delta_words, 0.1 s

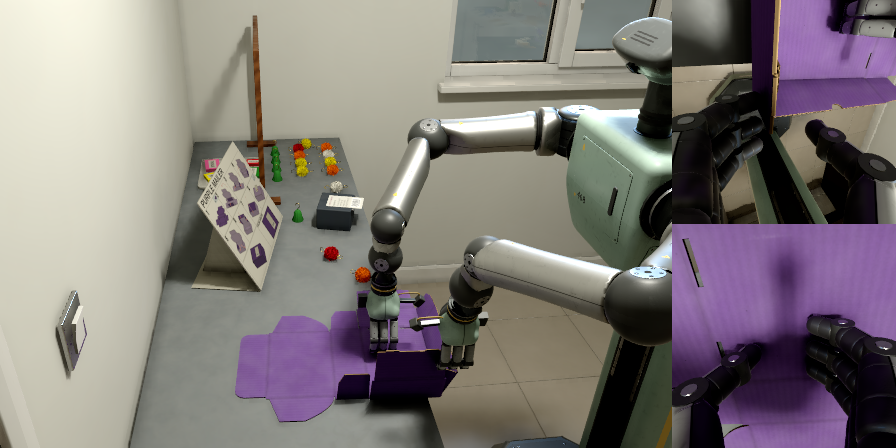R 121 961 1148, 0 100 0, 6 0 -100, 39, tips 0 -29 145, 23 28 147, 0 27 146, -23 27 146. L 243 836 972, -2 93 37, -6 -37 93, 37, tips 0 28 145, 23 -27 147, 0 -26 146, -23 -26 147. Base. Camera 981, 1 49 87, 100 -1 0

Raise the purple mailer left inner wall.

R right 3 down 8 away 3 tipaway 1 open 2t500500500i500496500m500500500r500505501 L left 3 up 3 away 32 tipaway 0 open 1t500500500i500503499m500499501r500499500 B500500500
